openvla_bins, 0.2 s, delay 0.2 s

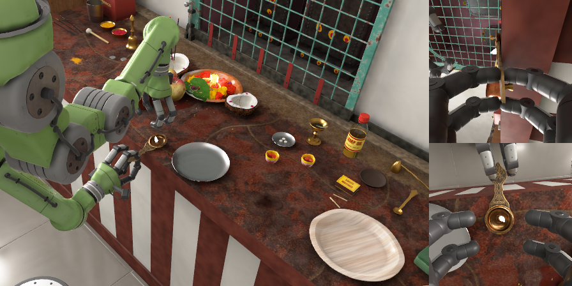R -176 -65 1202, -18 80 57, -67 -52 53, 48, tips 18 -32 131, 18 32 131, -18 32 131, -18 -32 131. L -229 30 1242, 57 -61 55, 1 67 74, 0, tips 18 9 131, 18 -7 131, -18 -7 131, -18 7 131. Camera 832, 10 -77 -64

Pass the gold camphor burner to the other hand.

128 128 128 128 128 128 96 128 128 128 128 128 128 128 128 128 128 128 128 129 120 122 128 128 128 0 128 120 122 128 141 118 128 140 118 128 116 118
